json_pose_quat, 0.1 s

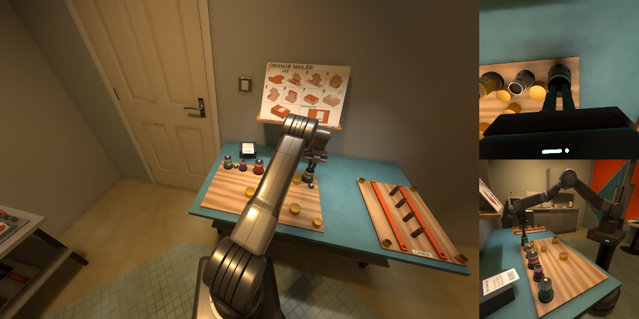R 628 -444 857, 0 0 -100, -28 -96 0, 12. Base. Camera -83 -6 1540, 76 -3 -65, -4 -100 0
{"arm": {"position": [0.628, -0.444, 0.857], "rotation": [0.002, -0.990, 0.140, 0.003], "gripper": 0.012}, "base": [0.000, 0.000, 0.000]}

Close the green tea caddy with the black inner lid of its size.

{"arm": {"rotation": [0.001, -0.990, 0.140, 0.002], "gripper": 0.030}}
